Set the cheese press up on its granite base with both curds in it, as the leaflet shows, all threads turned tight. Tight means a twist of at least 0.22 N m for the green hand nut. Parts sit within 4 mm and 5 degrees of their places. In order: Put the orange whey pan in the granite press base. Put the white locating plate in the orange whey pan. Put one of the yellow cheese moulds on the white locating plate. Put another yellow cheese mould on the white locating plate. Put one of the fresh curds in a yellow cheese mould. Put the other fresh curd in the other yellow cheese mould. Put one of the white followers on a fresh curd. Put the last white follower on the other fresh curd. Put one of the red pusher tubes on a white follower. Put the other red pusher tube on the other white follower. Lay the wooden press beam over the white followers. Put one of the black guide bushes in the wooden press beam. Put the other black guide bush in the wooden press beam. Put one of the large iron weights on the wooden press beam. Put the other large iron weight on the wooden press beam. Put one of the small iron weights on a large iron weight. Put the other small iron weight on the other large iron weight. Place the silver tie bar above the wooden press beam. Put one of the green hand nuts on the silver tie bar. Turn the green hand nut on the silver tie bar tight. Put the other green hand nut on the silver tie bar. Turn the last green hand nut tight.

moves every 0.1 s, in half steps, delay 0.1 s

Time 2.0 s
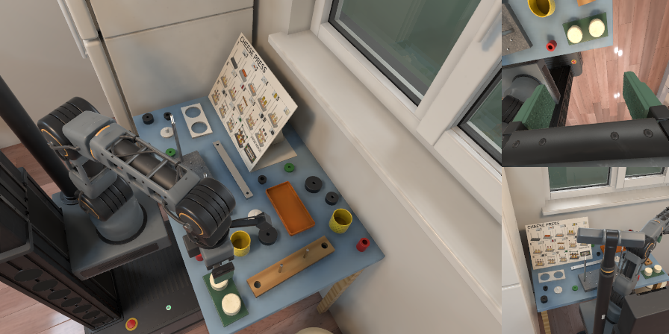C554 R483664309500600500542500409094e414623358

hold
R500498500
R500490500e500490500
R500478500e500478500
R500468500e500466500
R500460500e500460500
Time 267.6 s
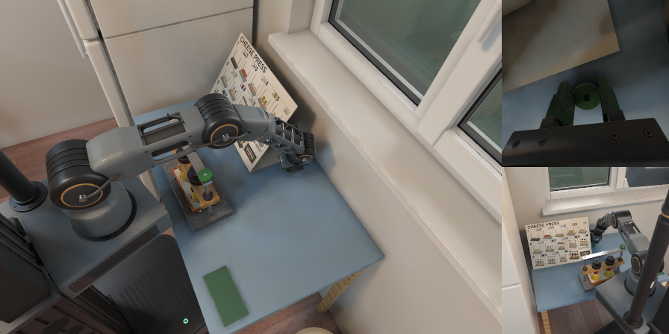C554 R538737420492594533597500525034e482635377

R486444469500488500500
R473432450500480500500
R461424439500476500500
R452424438499472502500
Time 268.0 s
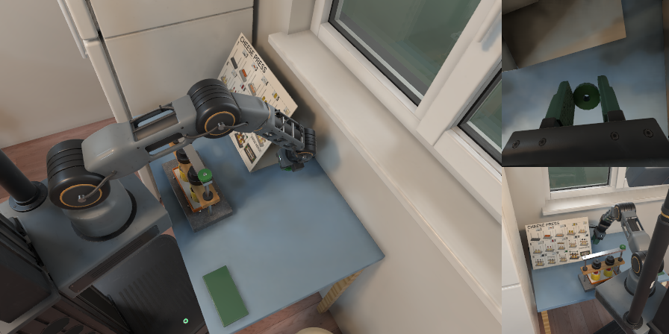C554 R534725412489594533594499534034e481624373

R445424443499470502500
R437424448499468502500
R429424455500466500500
R424424464500466500500
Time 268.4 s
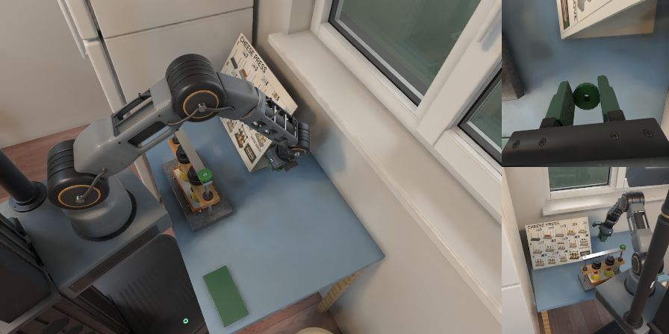C554 R522708401482594529584499554034e474604367

R418426474499466502500
R416430482499466502500
R411434491499466502500
R409436499499468502500
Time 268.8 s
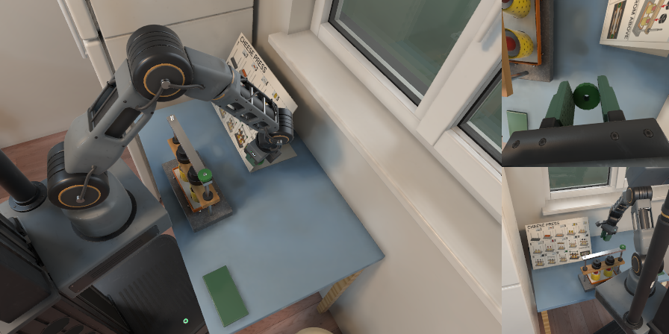C554 R505693396476594524568499573034e461588363

R405440508499472502500
R403444516499476502500
R406448524499484502500
R404452531500492500500
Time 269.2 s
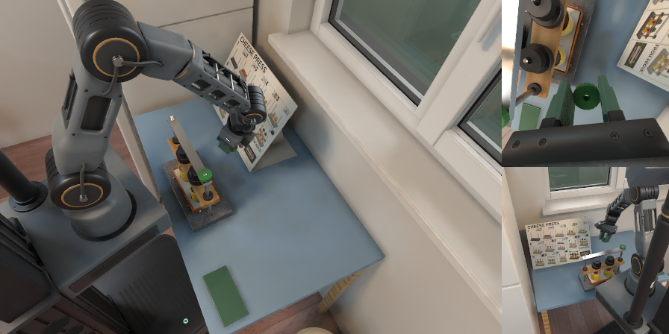C554 R485680398472594518554500584034e445576361

R403456537
R405462542
R407466550
R407472555
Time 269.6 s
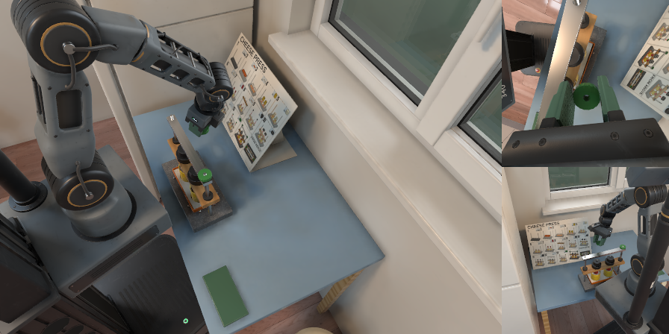C554 R464672406472594518552499585034e429570358

R410480557501500503500
R416488558
R436502548
R457512535
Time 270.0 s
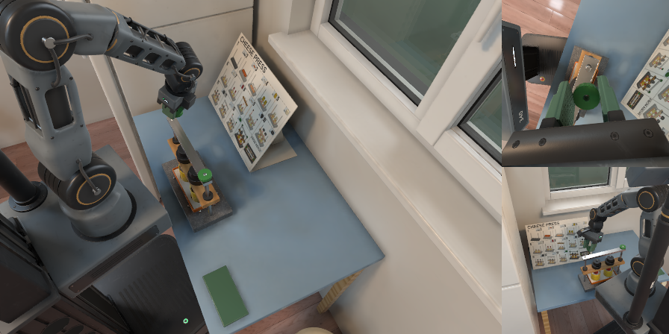C554 R446668418471594518552500586034e420568356

R478510518
hold
R499500502
hold
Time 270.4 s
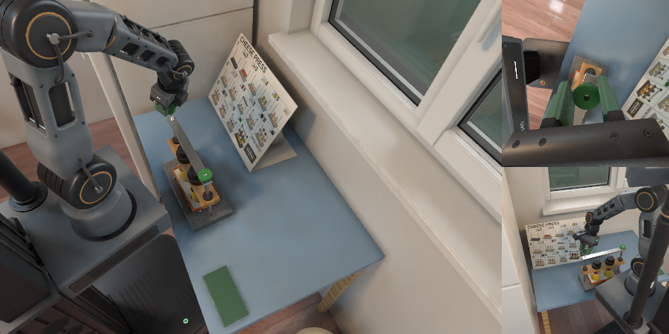C554 R442670421471594518552500585034e420568358

hold
R500504500
R502508501
R502512501
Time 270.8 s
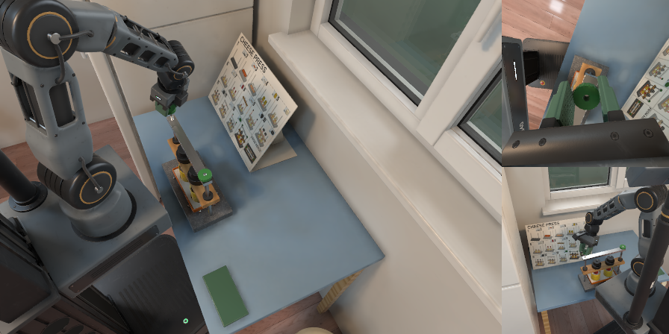C554 R442670421471594518552500585034e420568358

R502512501
R502512501
R502512501
R500512500
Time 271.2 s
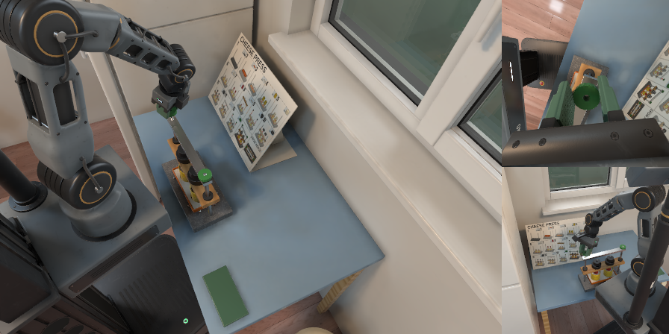C554 R442673421471594518552500586034e421569360

R500510500
R500510500
R500512500
R500512500
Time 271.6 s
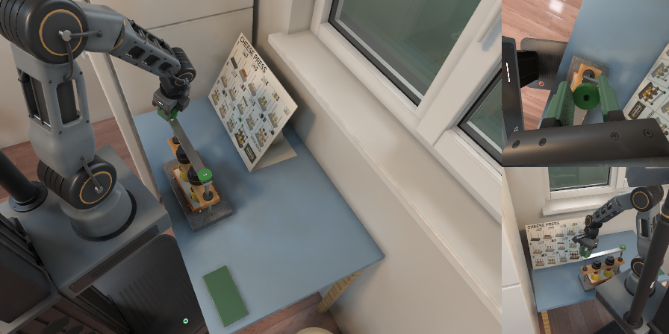C554 R442675421471594518552500585034e422569361

R500510500
R500506500
hold
hold
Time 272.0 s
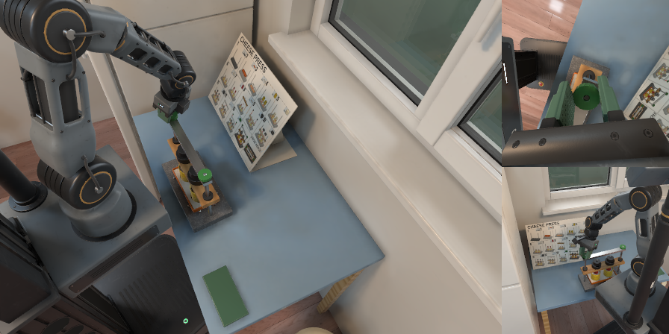C554 R442677421471594518552500585034e423570363

R500502500500500500510
hold
hold
hold
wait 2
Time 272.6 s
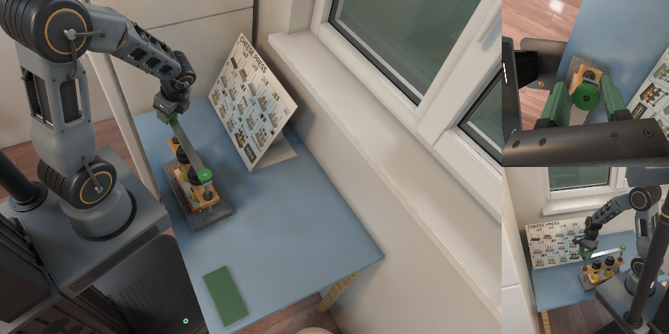C554 R442677421471594518552500586044e423570363

R502500501498500496500
R504502498492500486500
R505504496485500478500
R506504494483500474500
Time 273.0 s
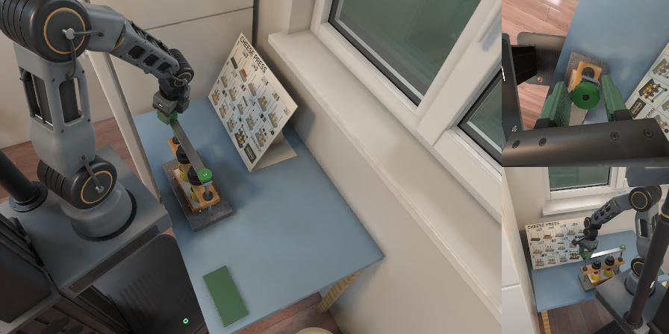C554 R443678421479597512552500586044e422570363

R509504496484500472500
R507504495484500472500
R506502497485500478500
R504502498493500489500
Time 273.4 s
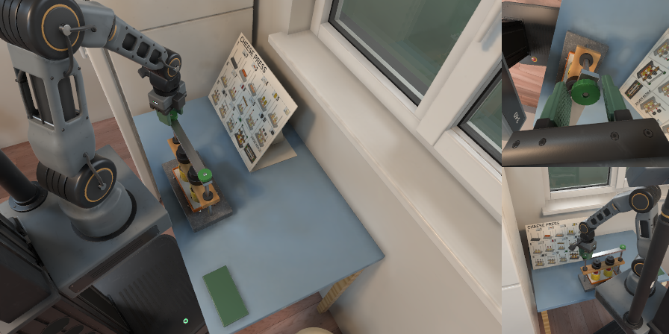C554 R444679420497600502552500586044e420569363

R503502499498500496500
R500500500
hold
R500500500500502500460
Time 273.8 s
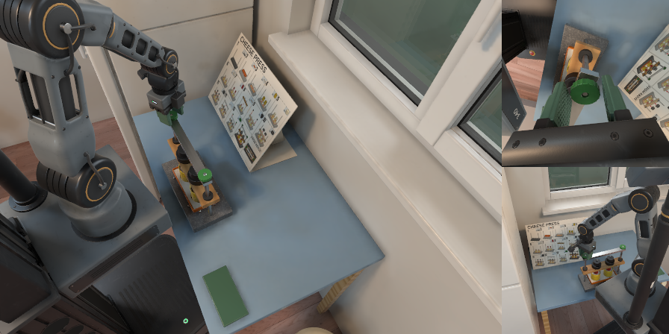C554 R445679420500600500552500586044e420570364

R500500500500510500460
R500500500500524500460
R500500500500544500500
R500500500500564500460
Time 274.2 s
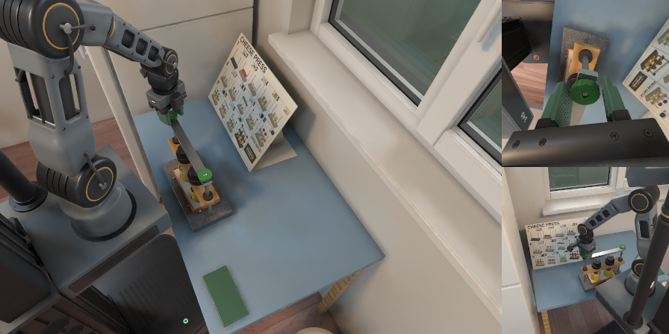C554 R445679420500600500562500578037e420570364

R500500500500588500490
R500500500500604500490
R500498500500610500490
R502498501500610500500
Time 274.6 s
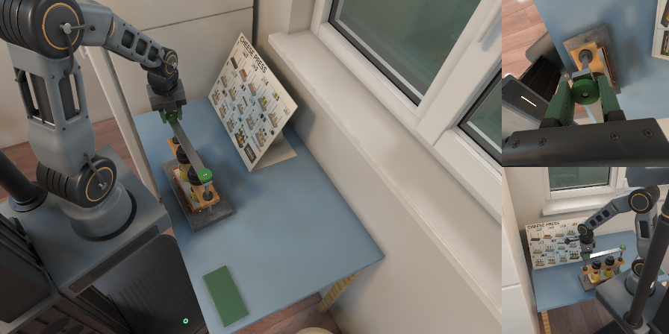C554 R445679420500600500597500523035e420570364

R502498501500610500500
R502498501500610500500
R502498501500610500500
R502498501500610500500
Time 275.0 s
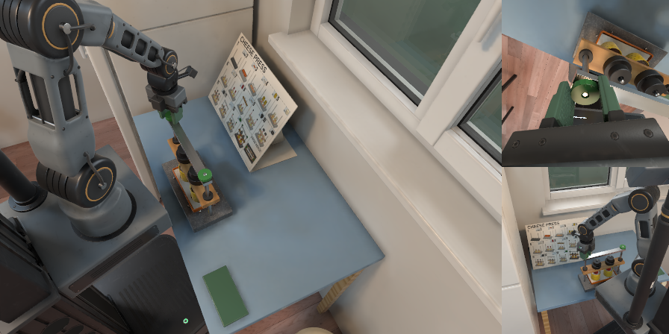C554 R444679420500600500583500445035e420570364

R502498501500612500500
R503498499500610500500
R503498499500610500500
R503498499500612500500
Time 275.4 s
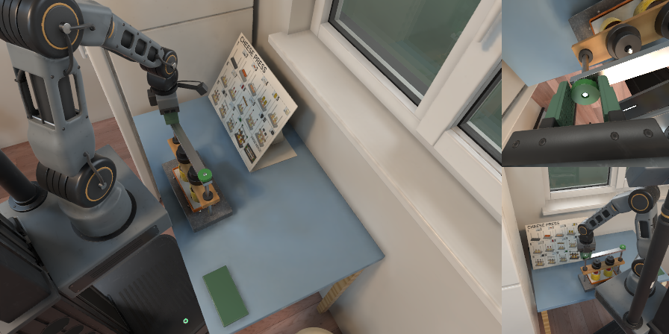C554 R444679420500600500517500401035e419570364

R503498499500610500500
R503498499500610500500
R503498499500610500500
R503498499499610502500
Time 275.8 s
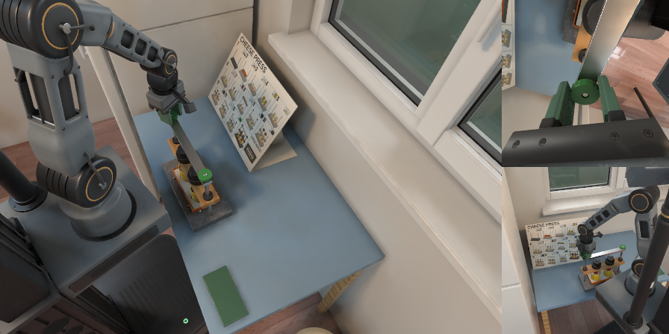C554 R444679420500600500431500427035e419570364

R503498499499610502500
R501498498500608500500
R501498498500602500500
R501498498499582502500
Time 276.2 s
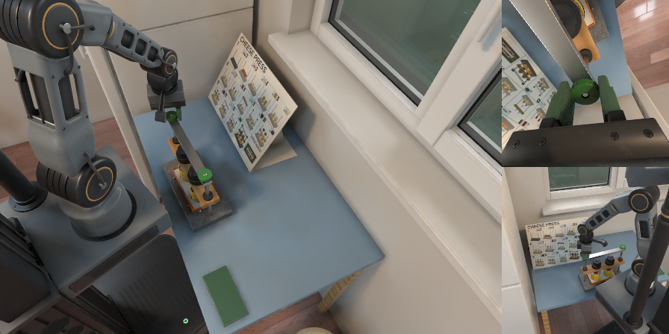C554 R445679420500600500401500488035e419570364

R501498498500546500500
hold
hold
R501498498500492500510
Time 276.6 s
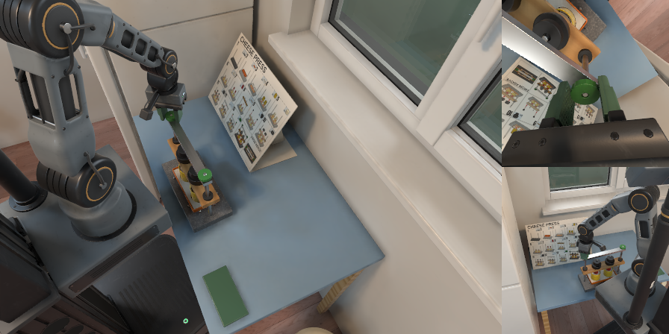C554 R445679420500600500402500518035e420570364

R501498498500480500509
R501498498500460500500
R501498498500438500500
R500500500500414500500
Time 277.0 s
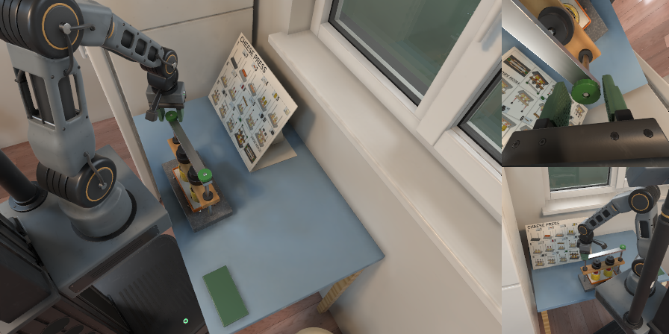C554 R445679420500600500401500489044e419570364

R500500500500396500500
R500500500500386500500
R500500500500384500500
R500500500500386500500
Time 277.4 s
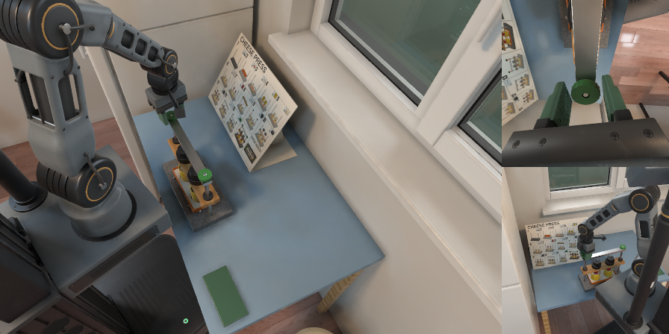C554 R445679420500600500431500428044e419570364

R500500500500384500500
R500500500500384500500
R500500500500386500500
R500500500500386500500
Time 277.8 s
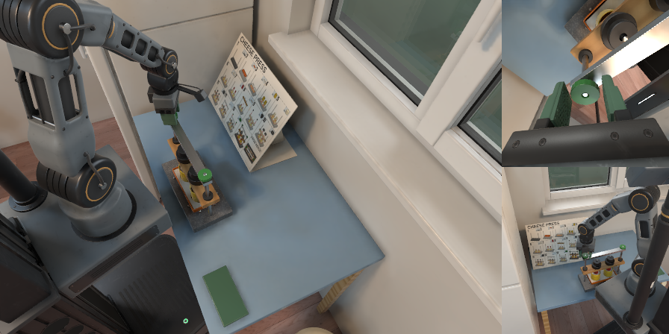C554 R445679420500600500519500402044e420570364

R500500500500386500500
R500500500500386500500
R500500500500386500500
R500500500500384500500
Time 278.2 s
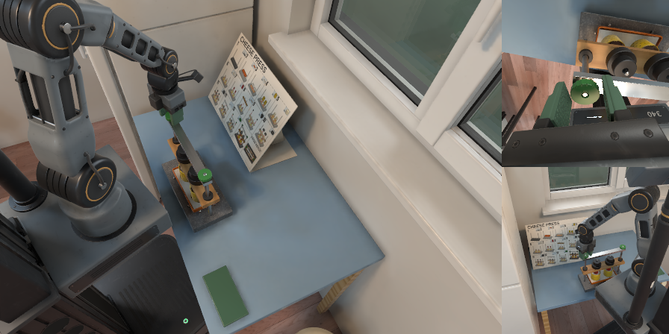C554 R445679420500600500580500441044e420570364

R500500500500384500500
R500500500501386498500
R500498500501386498500
R501498498500384500500
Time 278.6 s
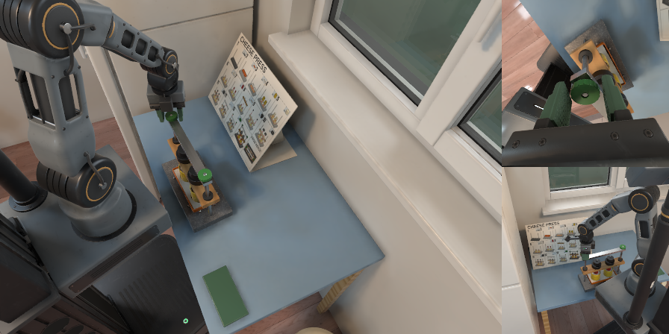C554 R445679420500600500595500532044e419570364

R501500498500384500500
R502500501500386500500
R500500500500386500500
R500500500500386500500
